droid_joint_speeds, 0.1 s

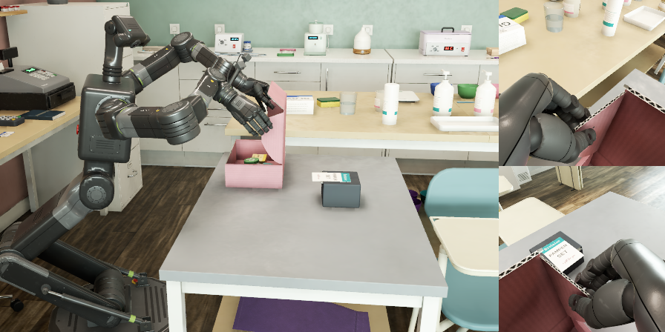R joints 115 60 -86 127 52 -106 147, 520 -301 209, 66 15 -74, 22 -97 0, 0, tips 17 41 123, 21 55 125, 3 51 124, -12 50 120, -27 51 110. L joints 129 16 -108 97 62 -70 146, 610 -26 210, 44 -51 -74, -76 -65 -1, 0, tips 18 -40 123, 23 -54 126, 4 -51 124, -12 -51 120, -28 -50 109. Torso joints 186. Base. Camera 106 -1921 651, 20 92 -32, 98 -22 -1

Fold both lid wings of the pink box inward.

[0.00, -0.01, 0.00, 0.00, 0.00, -0.01, 0.00, 1.00, 0.000, 0.000, 0.000, 0.000, 0.000, 0.000, 0.000, 0.000, 0.000, 0.000, 0.000, 0.000, 0.000, 0.000, 0.000, 0.00, 0.01, 0.00, 0.01, 0.00, 0.00, 0.00, 1.00, 0.000, 0.000, 0.000, 0.009, -0.026, 0.015, -0.006, -0.011, 0.009, 0.000, 0.000, 0.000, 0.000, 0.000, 0.000, 0.000, 0.000, 0.000, 0.00]
